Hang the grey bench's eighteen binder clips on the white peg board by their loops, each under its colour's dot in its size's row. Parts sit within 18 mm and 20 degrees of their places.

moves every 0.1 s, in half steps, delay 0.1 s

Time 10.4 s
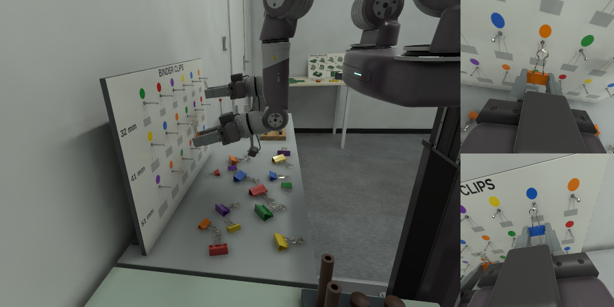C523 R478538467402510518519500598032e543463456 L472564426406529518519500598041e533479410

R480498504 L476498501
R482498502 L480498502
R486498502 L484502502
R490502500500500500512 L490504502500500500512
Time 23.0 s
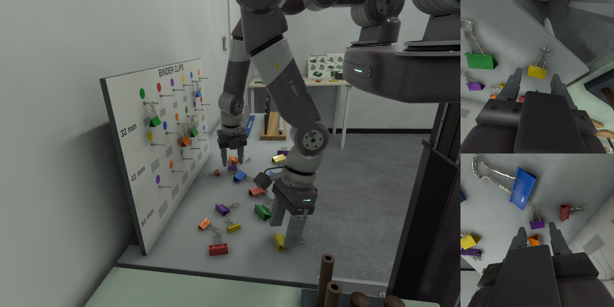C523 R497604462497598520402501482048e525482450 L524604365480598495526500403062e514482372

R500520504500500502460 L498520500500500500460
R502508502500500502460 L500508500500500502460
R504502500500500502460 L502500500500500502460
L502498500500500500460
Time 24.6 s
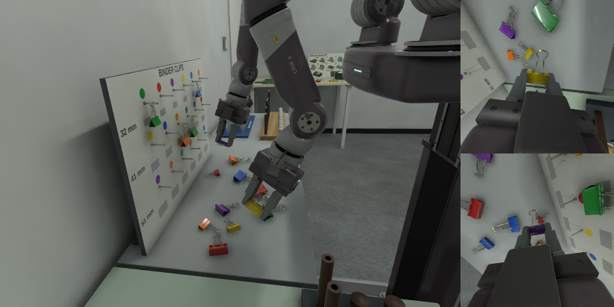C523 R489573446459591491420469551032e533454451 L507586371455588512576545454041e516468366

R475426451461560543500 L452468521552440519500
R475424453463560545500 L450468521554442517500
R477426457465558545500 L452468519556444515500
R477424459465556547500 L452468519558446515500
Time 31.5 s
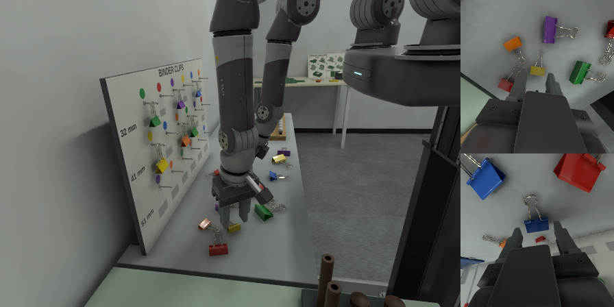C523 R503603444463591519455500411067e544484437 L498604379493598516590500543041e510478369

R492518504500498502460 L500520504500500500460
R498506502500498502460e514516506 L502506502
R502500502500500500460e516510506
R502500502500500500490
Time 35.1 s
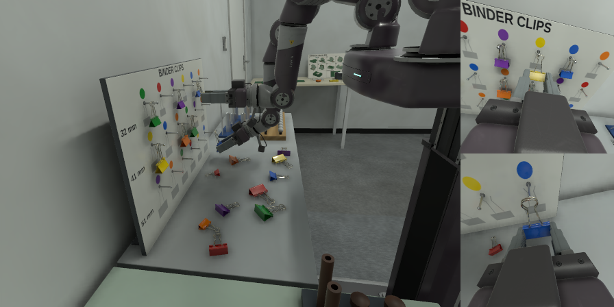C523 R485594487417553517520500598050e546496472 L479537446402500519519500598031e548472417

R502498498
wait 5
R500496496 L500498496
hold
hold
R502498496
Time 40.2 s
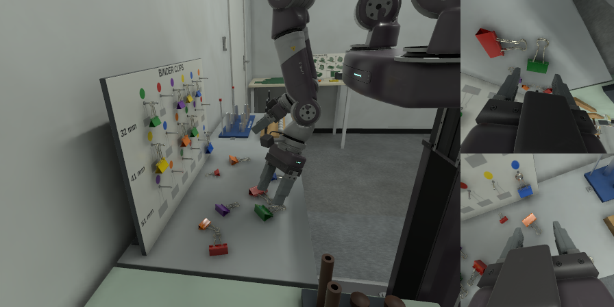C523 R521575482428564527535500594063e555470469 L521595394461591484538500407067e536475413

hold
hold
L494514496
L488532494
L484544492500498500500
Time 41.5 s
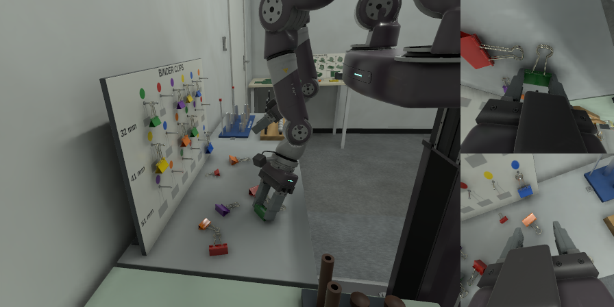C523 R521575482428564527535500594063e555470469 L517607392461591484539500408051e531486410

R502498498502498498504 L500462500500500502500
R506500496506492494500 L496446504506492504500
R510504494514486488500 L492442508514480508500
R516512492529472477500 L482460518526464513500
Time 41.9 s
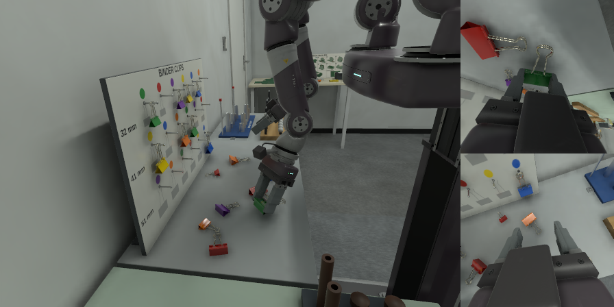C523 R521576481429565526531496595067e554469469 L516598393460590485543504410051e532476410

R522516488539458467500 L471482525536450517500
R526520487545450461500 L465494531544440519500
R526522487547446459500 L463498533548438519500
R528522487545444459500 L461498535552438517500
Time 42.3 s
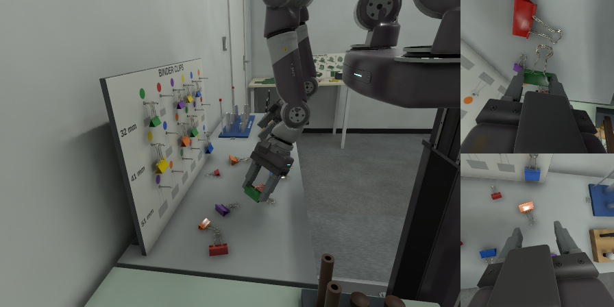C523 R526580479439575526496465593067e553468466 L510595399453588493570532437051e532475408

R528520487543442459500 L461498535554438517500
R528520487543442459500 L463498535556440517500
R528520487541442459500 L463498533556440517500
R528520487537440459500 L463496533558442515500
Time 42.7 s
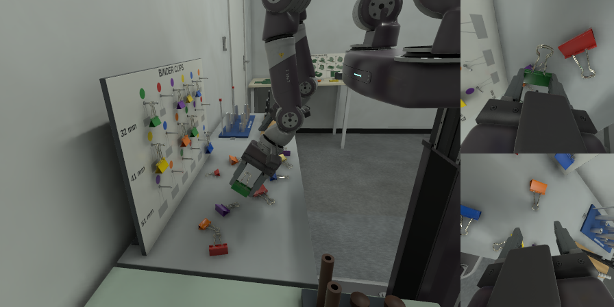C523 R532585476452583527447447566067e549468462 L501595407443582503582557491051e532478407

R528520487535438459500 L463496533560442513500
R528520489533436459500 L463498533564444511500
R528518489533436459500 L463496533564444511500
R528518489531436461500 L463496531566446511500
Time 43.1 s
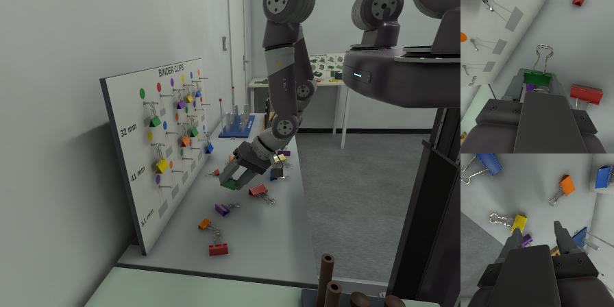C523 R537589474465589530411459520067e545470457 L493595414433573511567555550051e533484407

R526518489529436461500 L463496531568448511500
R526518489527438461500 L457496533568450511500
R524516489523442464500 L453496533566454509500
R518510492517456474500 L455498527556464507500
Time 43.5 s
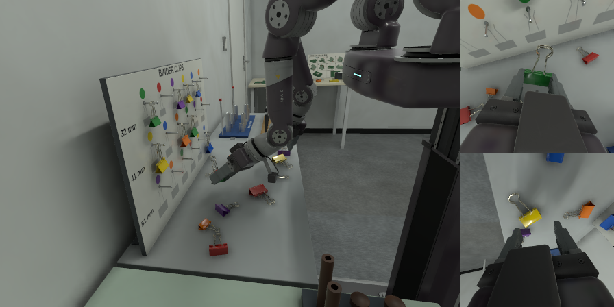C523 R543594472477591535405487470067e541474450 L484594421422560516536523591051e535492407

R512506494510472482500 L460500519540476507500
L470500511522488504500
R502500498502496498500 L482500504508494502500
R502498500 L492500500502498500500
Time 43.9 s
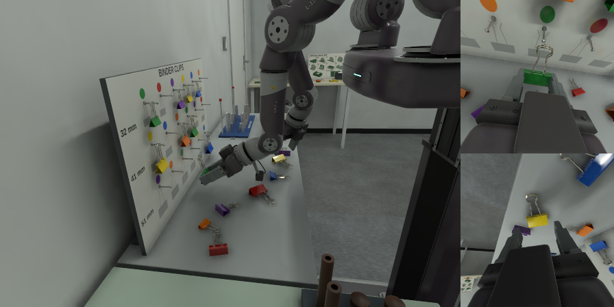C523 R544595471480591537412500453067e539475448 L475595425417553517520500598051e534496407

hold
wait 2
R500498498
hold
hold
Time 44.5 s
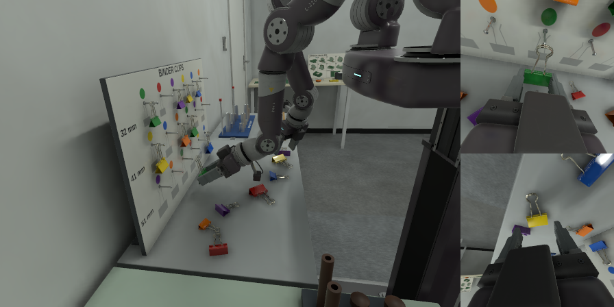C523 R544595471480591538412500453067e539475448 L475595425417553517520500598051e533496406

hold
L498496500
R502502500 L492496500
R498514506 L484498502
R492528514 L478498504
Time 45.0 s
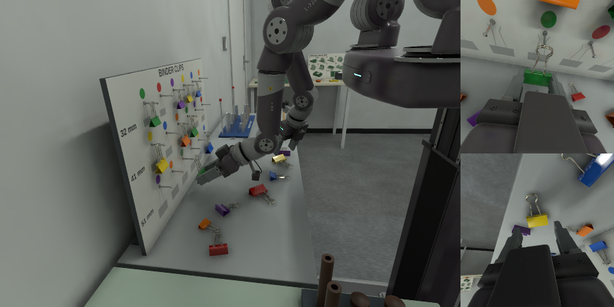C523 R544597472480591538412500453067e539477448 L472595426417553517520500598051e533496406

R488540518 L478498504
R490544518 L480498502
R494536514 L486504502
R498520508500498500460 L490506502500500500513
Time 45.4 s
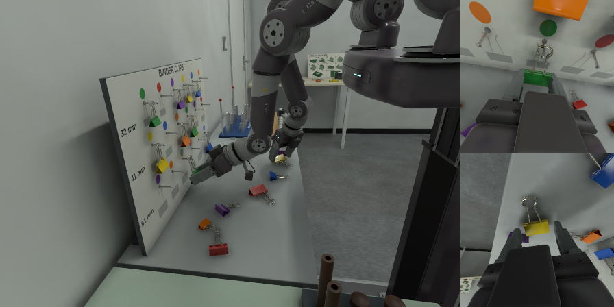C523 R542606475480591538412500453063e538485453 L468596427417553517520500598051e531498405

R500508502500498500460 L496504500
R500500500500500502460 L500500498
R500500500500502500490
R500498500500500500490 L504498498
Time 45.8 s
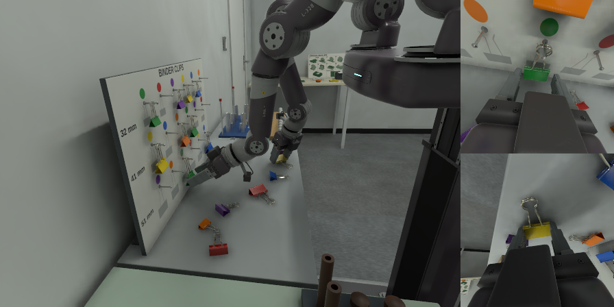C523 R542606476480591537412500453050e538486454 L467596427417553517520500598064e531499405

R500482500500500500490 L518496496500502500500
R500464500500502502500 L534494493500504500500
R496448498496508508500 L548494489494512498500
R486442494494516514500 L556494483484520494494
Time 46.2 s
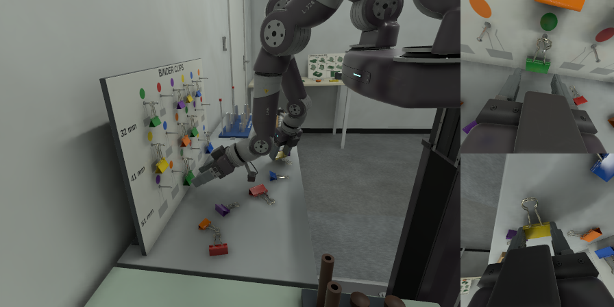C523 R541600476479591537411498455050e539479455 L474595425418554520524501597064e532496405

R470458491487532524500 L544496481474532489500
R456480489479544534500 L528500479464544483500
R444494487471552539500 L519504476460556481500
R442500485467554541500 L517502476460564481500
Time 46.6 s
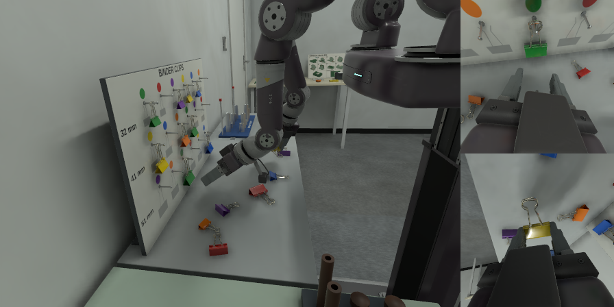C523 R532594474469590532405472485050e541474456 L481595421432568528553519583058e528487400

R442500487467554541500 L519502474460566483500
R442498487465554541500 L519500472460566485500
R442498487461554541500 L519500472460568485500
R442498487459554541500 L517500472458570487500
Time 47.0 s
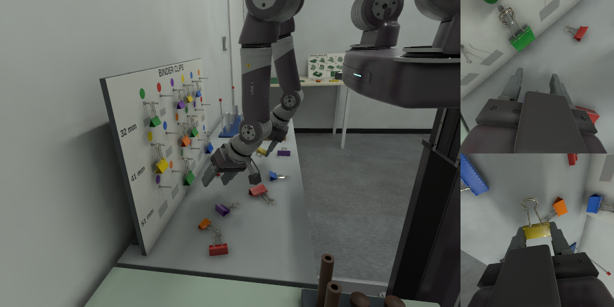C523 R519595471453585525421447531050e542476457 L485596416456583534587529541058e521479391

R442498487457552539500 L517500468458570491500
R444498487455550539500 L517498468456568493500
R442498487453550539500 L515498466456568495500
R444496489451550539500 L515498466456568495500
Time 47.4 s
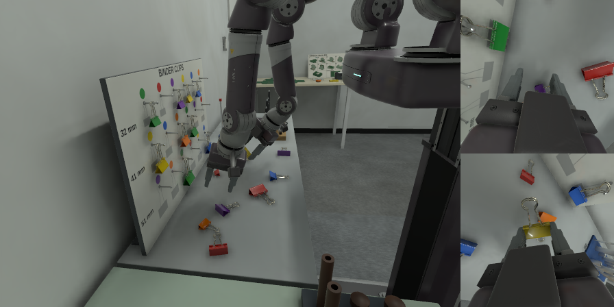C523 R507595469438576519457447573050e543481457 L488596410476594523595528484058e519474389

R442496489449548539500 L515498466454570497500
R442496489447546539500 L513498466454568499500
R438496489445544539500 L511496466456566499500
R438498491447540537500 L509496470460560499500
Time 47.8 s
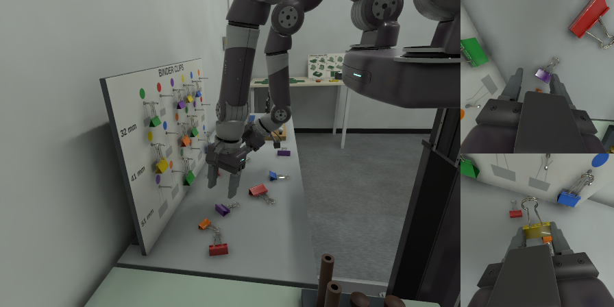C523 R492594467422561516504479598050e542488456 L491596402484599498569510429058e520473392

R440500495457532531500 L506496478470546501500
R448500499470522521500 L504496486480528502500
R464498501484512512500 L502496492490514502500
R480500502494504504500
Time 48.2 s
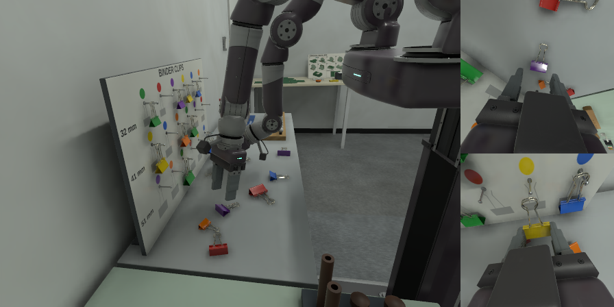C523 R482594466417553516519499598050e541495456 L491595399482598489555500416058e522473394

Re508506500
R500498500
hold
hold
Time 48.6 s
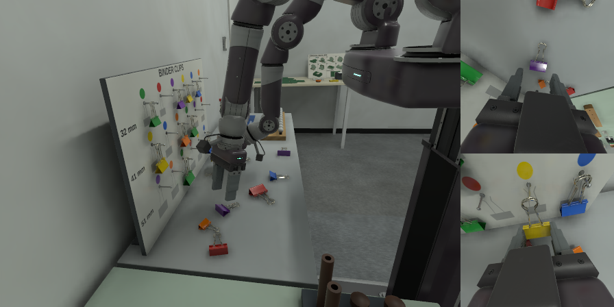C523 R481594467417553516519500598050e542495456 L491595399482598489555500416058e522473394

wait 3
R498496500
R494496502 L502502500
R488496504 L502516498
R484498504 L500532496500498500500
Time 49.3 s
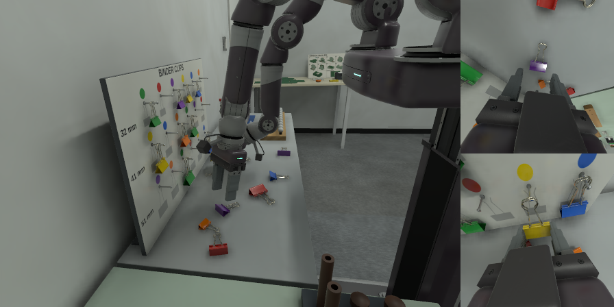C523 R480594467417553516519500598050e542495456 L491596399482598489555500416058e522475394

R482498504 L496544494
R480498504 L494550492
R484502502 L496538494500500500500
R490506502500500500513 L498522496500500500460
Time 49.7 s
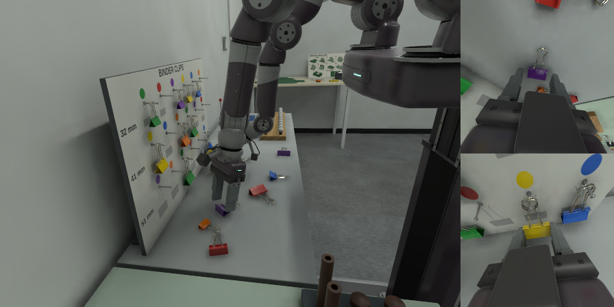C523 R476594468417553516519500598050e541497457 L490606398483598489555500417058e521484394

R496504500 L500508498500500500460
L500500500500500502460
hold
hold
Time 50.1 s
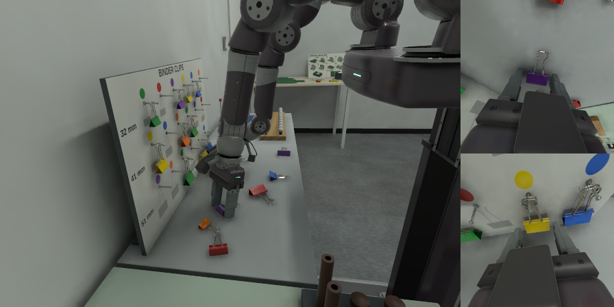C523 R474595468417553516519500598063e541498457 L490608398483598488555500417057e521485393

L502498498500500500460
R504498500 L502496498500500500490
R518496496 L502480498500500500490
R536494493 L502462500502498500490
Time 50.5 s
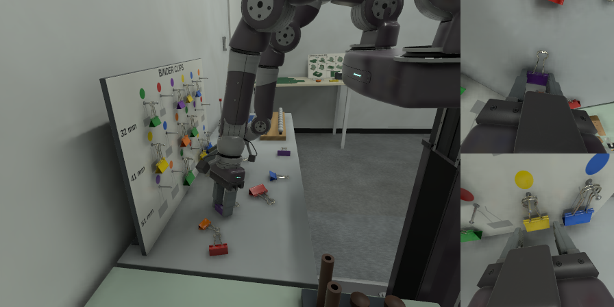C523 R475595468417553516519500598063e541497457 L490607398483598488555500417041e521484393

R558492495496506494500 L504442510508492500500
R576496504490516484504 L506434522514482500500
R584500520485530472500 L505442542528466501500
R585504534479542462500 L505456562542450501500
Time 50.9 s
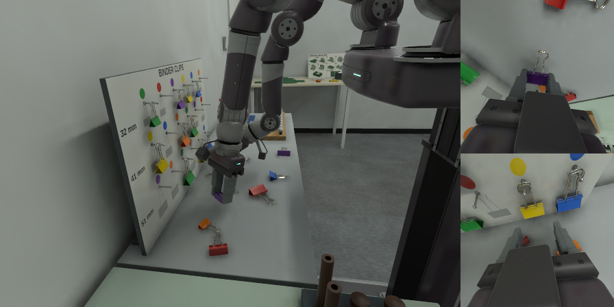C523 R488595468423561520527503596067e543489456 L490595402483598494563507423041e521472393

R587504542473550455500 L504464574550442501500
R591504544469554453500 L504468580554440503500
R591504542465554455500 L502468580556438505500
R591502540463556457500e501472528 L502464580556438505500e512492516
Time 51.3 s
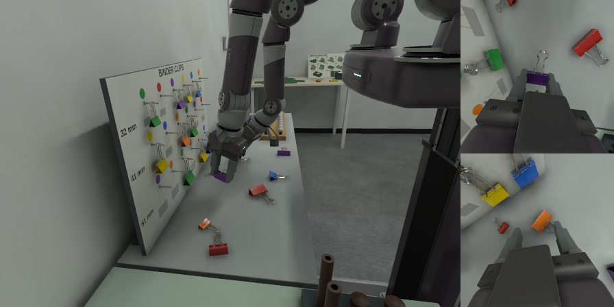C523 R507596477455585526561508579067e543476461 L490588417478595521588529462041e524467394

R591500538461556459500 L500464578554440507500
R587498534457556465500 L496464576552440511500
R587500534455556469500 L496464576552438513500
R585498532455556473500 L496462574550438515500
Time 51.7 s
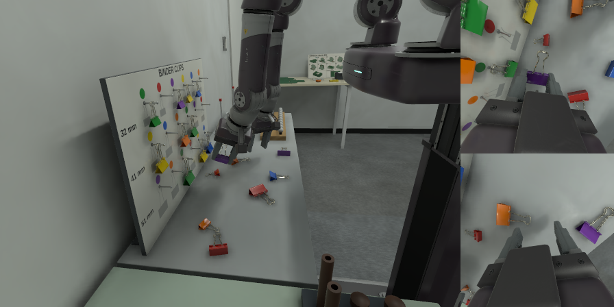C523 R525597485488599509588507546067e547471476 L490581434457581541590539517041e530467401

R585496530452558479500 L498462570550440517500
R583494528452558483500 L497460568550440521500
R575494526454556489500 L499460566550440521500
R566494523458552495500 L497460564550442521500
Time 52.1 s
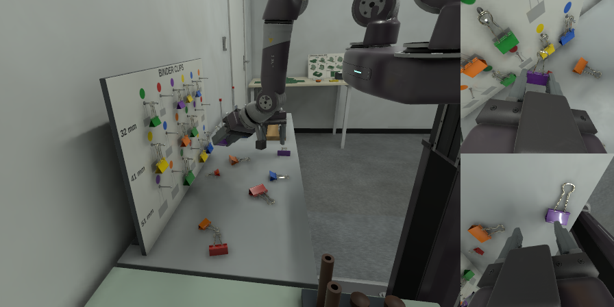C523 R542596491498597477600503505067e558472496 L488573449429558541566533567041e542473414

R546494517468538499500 L493462562552446519500
R528494511480524500500 L489466560552450517500
R514496502 L483476548542460513500
R504498500498504500500 L477484534532470511500
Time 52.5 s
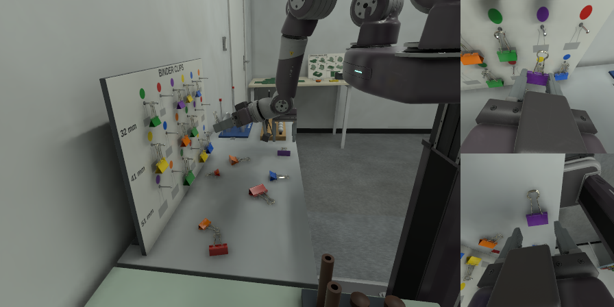C523 R551595495491591459598500479067e566475504 L486565463410535526531509595041e552483423

L480492520518484506500
L486496508506494502500
L494498502
hold
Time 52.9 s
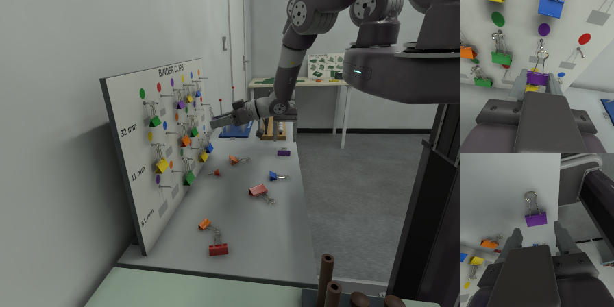C523 R551595495490590458598500478067e566475505 L482564466406529519520500598041e552487425

L500498498
hold
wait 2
L494496498
R502500498 L486496498
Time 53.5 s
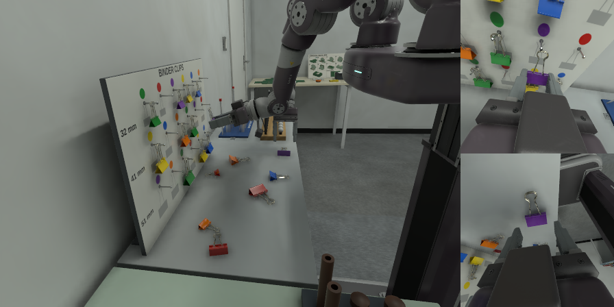C523 R551595495490590458598500478067e566475505 L481564466406529519520500598041e551487424

R498514494 L478498500
R496530488502502500500 L474498501
R496540482 L474498501
R496542480500502500500 L480498502
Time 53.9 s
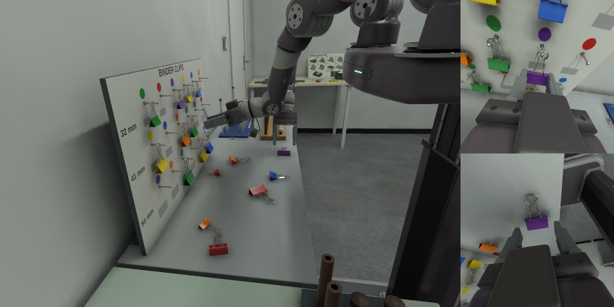C523 R550602493490591459597500478067e565481504 L475564467406529519520500598041e549489423

R498534484 L486500502502500500500
R500520490500500500460 L490504500502500500512
R500506494502500500460
R500500496502500500460
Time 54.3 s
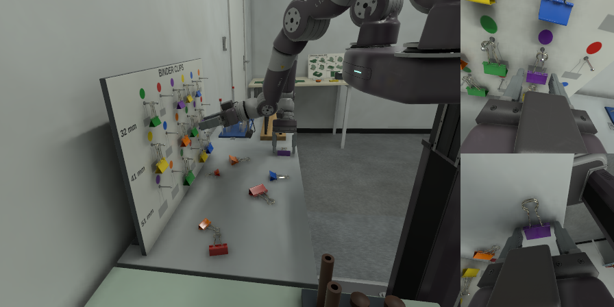C523 R550606491491591459597500478050e564486503 L473565468406529519520500598053e547491423

R500498498500500500490
R502498498500500500490 L504498498
R502498498500500500490 L516496496500502500500
R502494498 L534494489500504500500
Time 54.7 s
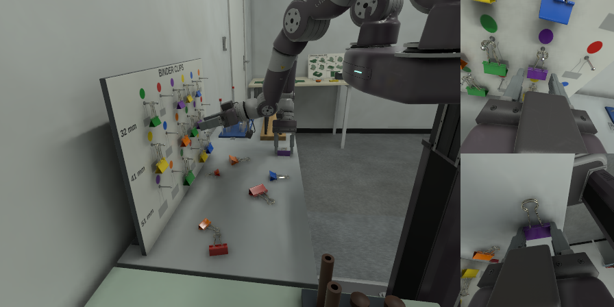C523 R550607491491591459597500478050e564486503 L474565467406529520521500598053e548490423

R502480498 L551494471498502494500
R500462496 L559494449494496486500
R492446484504494500500 L552498415491482476500
R483442466506486500500 L539502385489470468500
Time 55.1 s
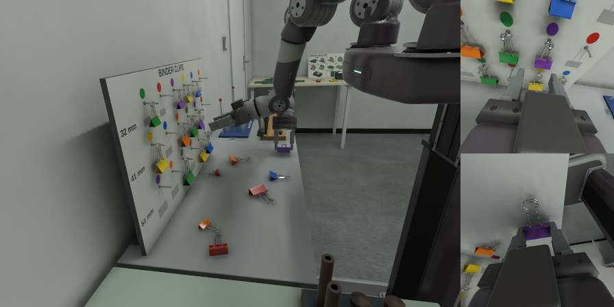C523 R549600490491591460598500479051e563479501 L485564457409539515517502599053e551479423

R465460441514474502500 L531502365491466462500
R450482419520462502500 L529504359493468458500
R440496407528456505500 L527504359495472456500
R434502403534454509500 L529504359495474456500
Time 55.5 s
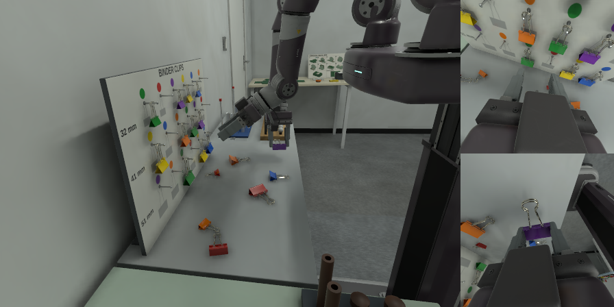C523 R539595475499596473600502504051e551471483 L491565429424564494497505600053e547462415

R432502402536454515500 L533502361499474460500
R426502402536454519500 L535500359501474460500
R424500400536456523500 L535500361503474462500
R420500398535456527500 L533500363503474462500
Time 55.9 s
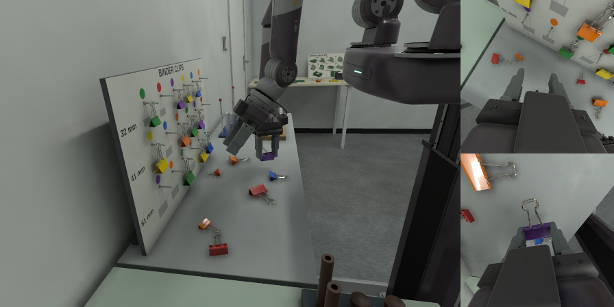C523 R524596454493600498592507538051e543470454 L498566400447583484481508598053e539449400

R418500396533456531500 L533498363507476466500
R416498396531456533500 L531498365509476470500
R418496394529458535500 L533498365509476474500
R418496394529460535500 L533498367508478478500
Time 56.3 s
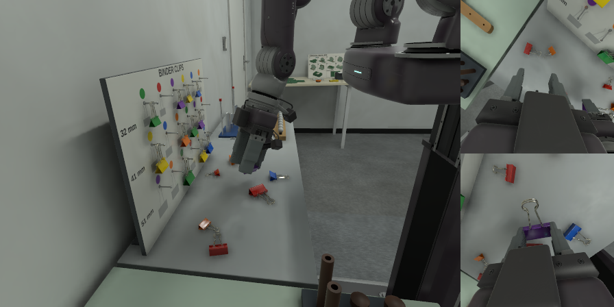C523 R506595432469594516574513566051e541474428 L504566372470594482467507594053e532443379

R416496392529460535500 L531496367510478482500
R418496392531460535500 L529494369510478488500
R418496392531460537500 L529494367508478492500
R420494392529462537500 L529496369506480496500
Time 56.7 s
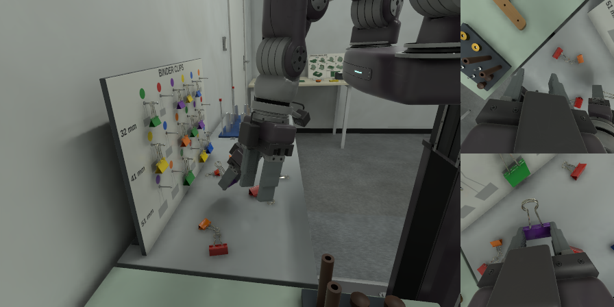C523 R489595409442578523549510587051e543485409 L510565344481597487454503589053e534440354

R414494392527462537500 L529496369504480500500
R414496398525462535500 L527494369500480504500
R424498422517468528500 L525492375498482506500
R435500447512478522500 L523494384496484506500
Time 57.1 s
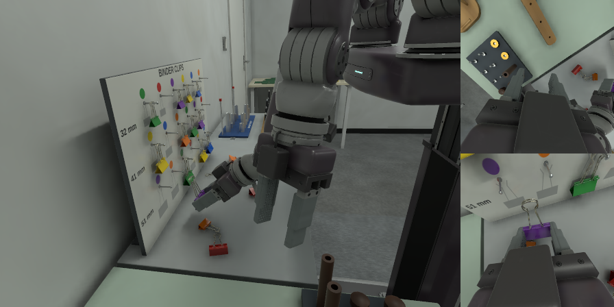C523 R472594389421558519524501597051e547502402 L515564317481597487442499582053e545441335

R457500475506488512500 L518494414496488504500
R476500495 L513496444496494502500
R488500504 L509498470
hold
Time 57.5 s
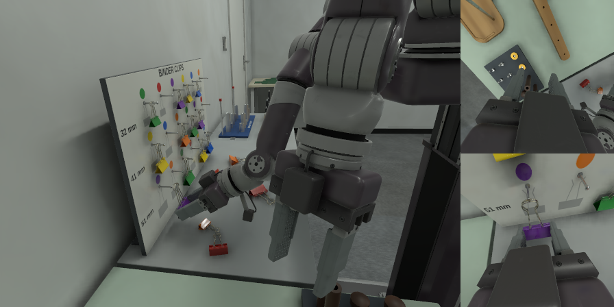C523 R465595385417554516519500598051e547509404 L517563304480597485438500579053e550443330

L504498498498498500500
hold
hold
hold
